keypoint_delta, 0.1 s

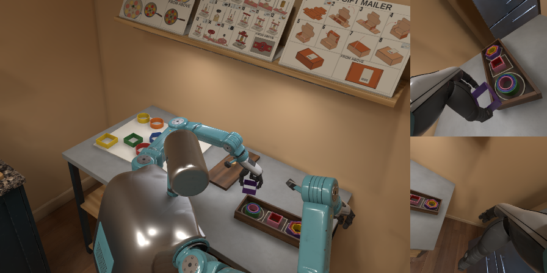R 377 720 638, 0 100 0, 89 0 45, 96, tips 15 -12 123, 21 106 124, 4 106 125. L 255 1000 1115, -1 100 1, -98 -2 20, 35, tips 15 -12 124, 15 -80 125, 7 -45 63. Base. Camera 1110, 3 56 83, 100 -6 0

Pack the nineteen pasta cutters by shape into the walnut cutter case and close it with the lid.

R500500500 L536500459518500501484499495t500489499i501511499m500500501 B500500500
